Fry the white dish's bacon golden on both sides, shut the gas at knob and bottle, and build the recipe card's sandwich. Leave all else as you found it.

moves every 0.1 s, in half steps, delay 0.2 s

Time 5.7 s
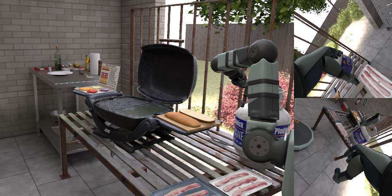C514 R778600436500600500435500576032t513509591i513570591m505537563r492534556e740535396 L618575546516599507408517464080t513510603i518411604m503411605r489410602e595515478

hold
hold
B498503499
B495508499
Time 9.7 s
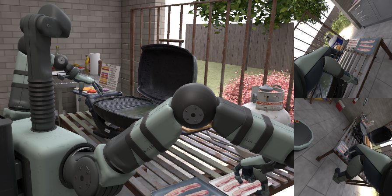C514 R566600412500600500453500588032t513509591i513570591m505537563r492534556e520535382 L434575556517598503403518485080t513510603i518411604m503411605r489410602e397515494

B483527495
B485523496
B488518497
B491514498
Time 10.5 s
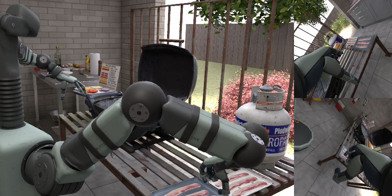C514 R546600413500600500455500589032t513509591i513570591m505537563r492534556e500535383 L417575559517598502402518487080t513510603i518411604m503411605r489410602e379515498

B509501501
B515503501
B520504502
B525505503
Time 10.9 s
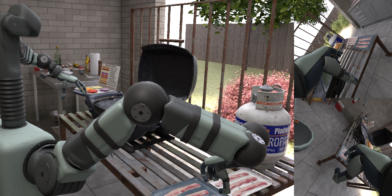C514 R548600415500600501455499589032t513509591i513570591m505537563r492534556e502535387 L419575561517598503402517487080t513510603i518411604m503411605r489410602e380515501

B529506503
B534507503
B539507504
B543508505
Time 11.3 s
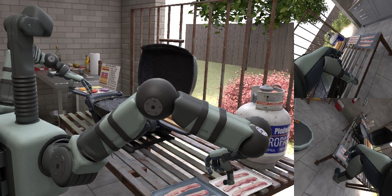C514 R555600428500600500454500589032t513509591i513570591m505537563r492534556e509535399 L424575572517598503403518486080t513510603i518411604m503411605r489410602e386516512

B546509505
B550510505
B553510505
B555511506
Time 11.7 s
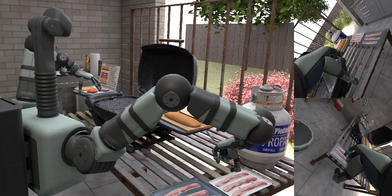C514 R565600448500600500453500588032t513509591i513570591m505537563r492534556e520535418 L433575590517598503403517485080t513510603i518411604m503411605r489410602e396515529

B557512506
B560512506
B562512506
B563512507
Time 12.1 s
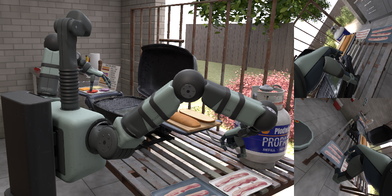C514 R578600473500600500451500587032t513509591i513570591m505537563r492534556e533535442 L443575613517598503403518483080t513510603i518411604m503411605r489410602e407515551

B563512507
B563512507
B563513506
B561512506
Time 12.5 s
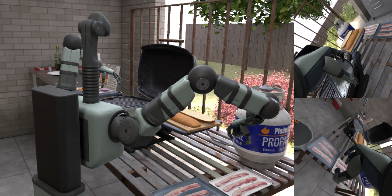C514 R592600501500600500449500586032t513509591i513570591m505537563r492534556e548535469 L454575638517598503403517481080t513510603i518411604m503411605r489410602e419515575

B560512506
B559512506
B557511506
B554510506
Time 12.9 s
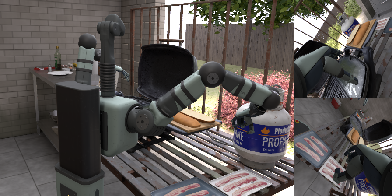C514 R606600531500600500447500585032t513509591i513570591m505537563r492534556e561535495 L465575665517598504404517479080t513510603i518411604m503411605r489410602e430515598

B551510506
B548510505
B545509504
B541508504
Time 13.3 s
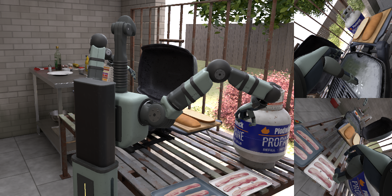C514 R616600553500600500446500584032t513509591i513570591m505537563r492534556e572535517 L473575685517598504404517477080t513510603i518411604m503411605r489410602e439515619

B536507504
B531506503
B527505503
B522504503
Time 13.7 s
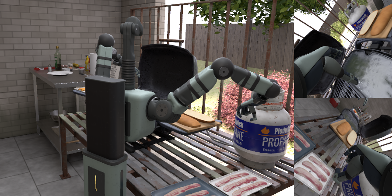C514 R622600568500600500445500584032t513509591i513570591m505537563r492534556e579535533 L478575698517598504404517477080t513510603i518411604m503411605r489410602e446515633

B517503502
B512502501
B506501500
hold
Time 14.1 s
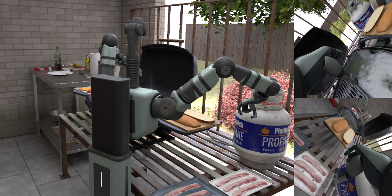C514 R626600576500600500445500583032t513509591i513570591m505537563r492534556e583535541 L481575706517598504405517476080t513510603i518411604m503411605r489410602e449515640

hold
hold
hold
hold
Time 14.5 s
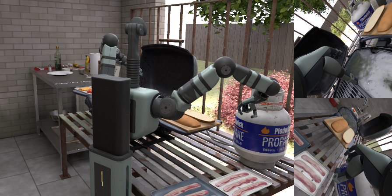C514 R625600575500600500445500583032t513509591i513570591m505537563r492534556e583535541 L480575705517598505405518476080t513510603i518411604m503411605r489410602e449515640

R498502500 L498504500
R496514499e500516500 L496514499e500516500
R496528499e500534500 L496530499e500534500
R498536498e500542498 L498536498e500542500
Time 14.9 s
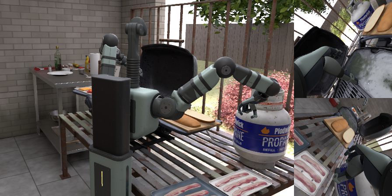C514 R625602576500600500445500583032t513509591i513570591m505537563r492534556e583536542 L481576705517598504405517476080t513510603i518411604m503411605r489410602e449517641

R498530500e500534498 L498530498e500534500
R498516500e502520500 L498518498e500520500
hold
hold
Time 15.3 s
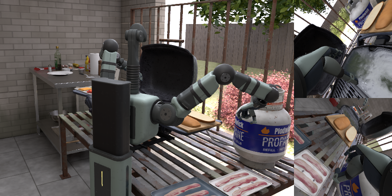C514 R626608576500600500445500583032t513509591i513570591m505537563r492534556e583543541 L481583705517598504405517476080t513510603i518411604m503411605r489410602e449524640

hold
hold
hold
hold
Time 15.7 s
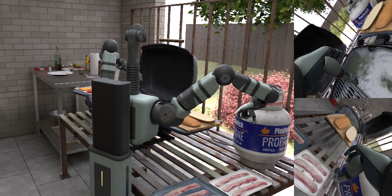C514 R626608576500600500445500583032t513509591i513570591m505537563r492534556e583543541 L481583705517598504405517476080t513510603i518411604m503411605r489410602e449523640

hold
R498524498
R498554500e508504525
R500582502500502500500
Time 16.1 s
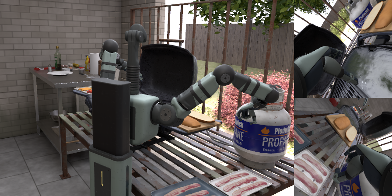C514 R626610576500600500445500583032t513509591i513570591m505537563r492534556e583543543 L481583705517598504405518476080t513510603i518411604m503411605r489410602e449523641

R500598502
R500606502
R500606502
R500606502500502498500
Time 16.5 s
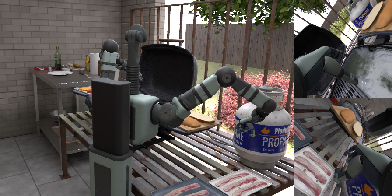C514 R626630576500600500445500584032t513509591i513570591m505537563r492534556e589549551 L481583705517598504405517476080t513510603i518411604m503411605r489410602e449523641

R500608502
R500608502500502500500
R500606502
R500604502
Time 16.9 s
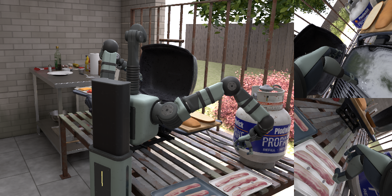C514 R627654577500600500446500584032t513509591i513570591m505537563r492534556e597562556 L481583705517598504405518476080t513510603i518411604m503411605r489410602e449523640

R500600502500502498500
R500580502
R498556500
R498528500
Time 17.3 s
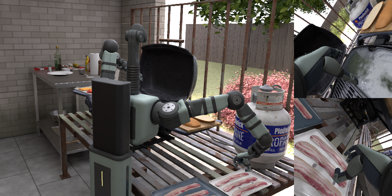C514 R627676577500600500447500585032t513509591i513570591m505537563r492534556e603577557 L481583705517598504405517476080t513510603i518411604m503411605r489410602e449523640

R498506500
hold
hold
hold
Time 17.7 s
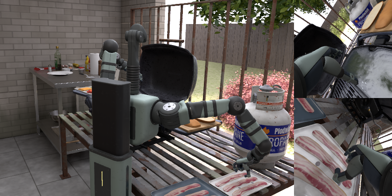C514 R627680577500600500447500585032t513509591i513570591m505537563r492534556e603581557 L481583705517598504405517476080t513510603i518411604m503411605r489410602e449523640

hold
hold
R498516500t500503500i500497500
R496536503t500507500i501493499m500500499r500500499
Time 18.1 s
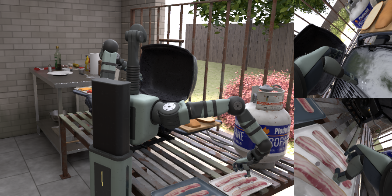C514 R627680577500600500447500585032t513509591i513570591m505537563r492534556e603581557 L481583705517598504405517476080t513510603i518411604m503411605r489410602e449523640

R498546500502500502500t500501500i500499500m500499500
R498544500t500503499i500496499m500500499
R498536500t500499500i500501501m500500501
R498524500r500500501
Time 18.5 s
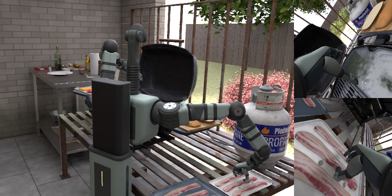C514 R627689578499600500447499585026t513512591i513566591m505536562r492534555e604589555 L481583705517598504405517476080t513510603i518411604m503411605r489410602e449523640

R498512500i500501500
Ri500501500
R498504498m500500499
hold
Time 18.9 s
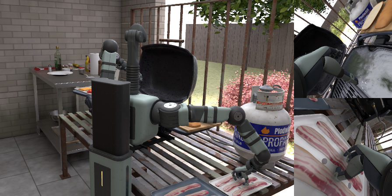C514 R627692578500600500447500585026t513513590i513566591m505537563r492534556e604592555 L480583705517598504405518476080t513510603i518411604m503411605r489410602e449523640

hold
R498506498
R498510498
R498498498500500500500
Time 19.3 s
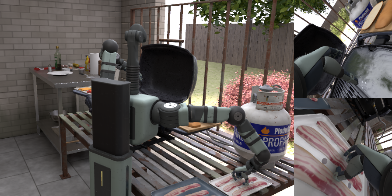C514 R627692578500600500447500585026t513513590i513566592m505537562r492534556e604592555 L480583705517598504405518476080t513510603i518411604m503411605r489410602e449523641

R498498498
hold
hold
hold
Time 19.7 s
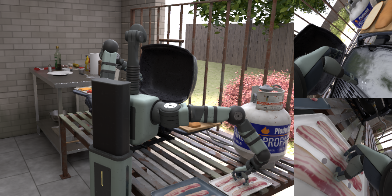C514 R627692578500600500447500585026t513513590i513566592m505537562r492534556e604592555 L481583705517598504405517476080t513510603i518411604m503411605r489410602e449524641

hold
Rt501499500
hold
hold
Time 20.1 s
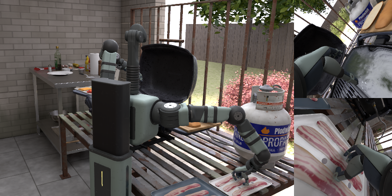C514 R627692578500600500447500585026t513513590i513566592m505537562r492534556e604592555 L481583705517598504405518476080t513510603i518411604m503411605r489410602e449523640

hold
hold
hold
Rt501499501
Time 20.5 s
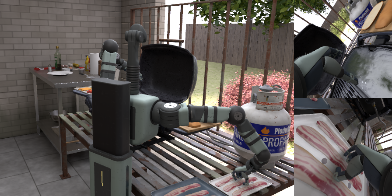C514 R627692578500600500447500585026t513512590i513566592m505537562r492534556e604592555 L481583705517598504405517476080t513510603i518411604m503411605r489410602e449523640

R496500499
hold
hold
hold
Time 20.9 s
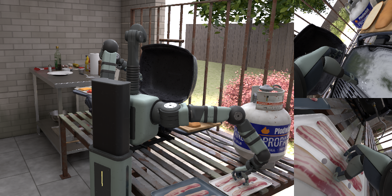C514 R627692578500600500447500585027t513512591i513566592m505537562r492534556e604592555 L481583705517598504405518476080t513510603i518411604m503411605r489410602e449523640

hold
hold
hold
hold
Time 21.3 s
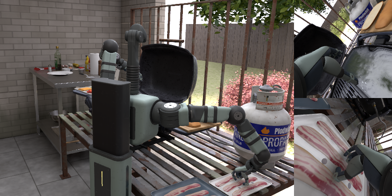C514 R627692578500600500447500585027t513512591i513566592m505537562r492534556e604592555 L481583705517598504405518476080t513510603i518411604m503411605r489410602e449523640

R498498498
hold
hold
R498490498t500498501i499502500
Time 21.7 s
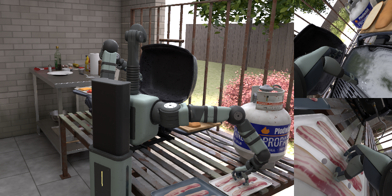C514 R627692578500600500447500585027t513512591i513566592m505537562r492534556e604592555 L481583705517598504405517476080t513510603i518411604m503411605r489410602e449523640

R498480498t499496501i499503500
R498472500t499497500
R498466500
R498466500
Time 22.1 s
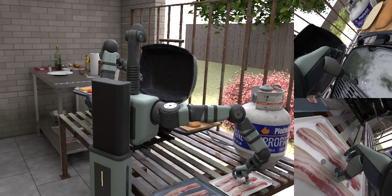C514 R627688578500600500447500585031t513509592i513569592m505537562r492534556e604589556 L481583705517598504405517476080t513510603i518411604m503411605r489410602e449523640

R498470500
R498480498t500501500
hold
hold
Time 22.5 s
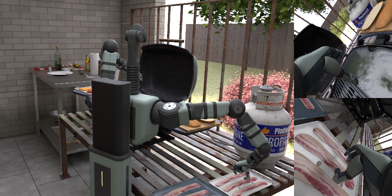C514 R627682578500600500447500585031t513509591i513569592m505537562r492534556e604583556 L481583705517598504405517476080t513510603i518411604m503411605r489410602e449523640

hold
hold
hold
hold
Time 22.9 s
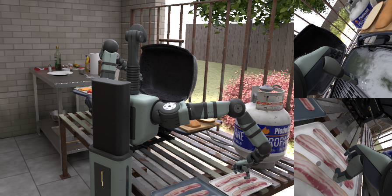C514 R627682578500600500447500585031t513509591i513569592m505537562r492534556e604583556 L481583705517598504405517476080t513510603i518411604m503411605r489410602e449523640

R498514500t500502500i500497500
R498528500t500503500r500500499
R500534500t501512498i502488497m500500498r500500498
R500532500t500501500i500499500m500500501r500500499
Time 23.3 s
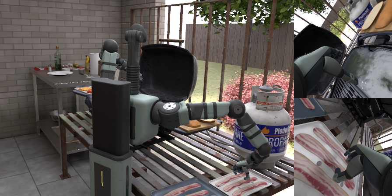C514 R627686578500600500447500585029t513511591i513567592m505537562r492534556e604586556 L481583705517598504405517476080t513510603i518411604m503411605r489410602e449523640

R498528498m500500501
R498520498t500496500r500500501
R498510500
hold
